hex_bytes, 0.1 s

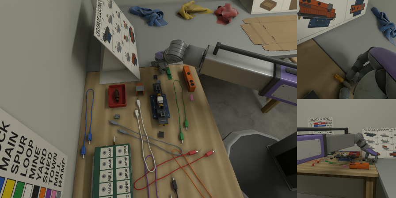R 59 629 606, 0 100 0, -30 0 95, 4, tips 18 31 104, 19 64 104, 6 37 87, -8 32 78, -18 32 70. Base. Camera 625, 0 83 56, 100 0 0

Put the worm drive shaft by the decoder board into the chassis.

800800800800800800FE08008208008057DC7F8800800800800800800800800800800800800
